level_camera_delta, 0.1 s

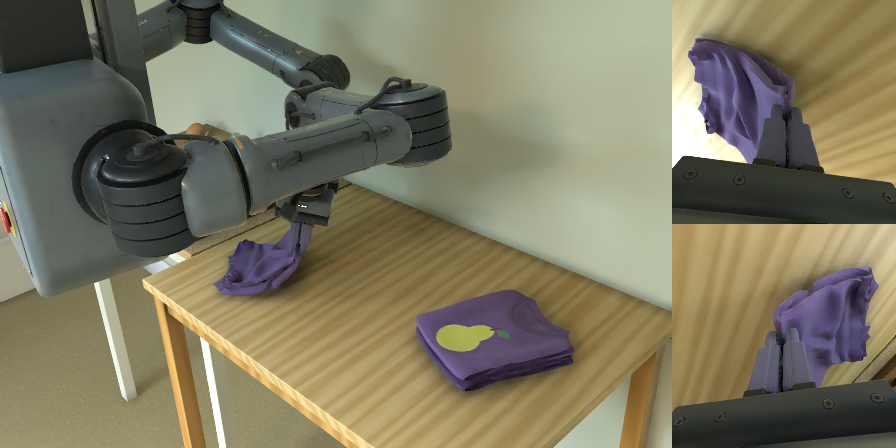R -105 680 1181, -19 97 13, -97 -21 13, 7. L -92 681 1288, -22 97 -8, 97 21 -13, 7. Base. Camera 777, -3 47 88, 100 5 0

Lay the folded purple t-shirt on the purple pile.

R493479501500500498498 L493477502500500497498 B500500500
